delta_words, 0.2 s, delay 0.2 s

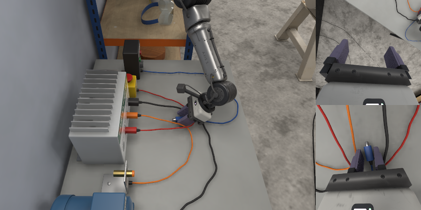R 98 667 484, -62 79 1, 2 0 100, 28. L 457 261 143, -30 95 -11, -32 1 95, 94. Camera 1569, 1 78 63, 100 -1 0

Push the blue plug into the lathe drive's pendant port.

R right 1 down 1 close 10 L right 0
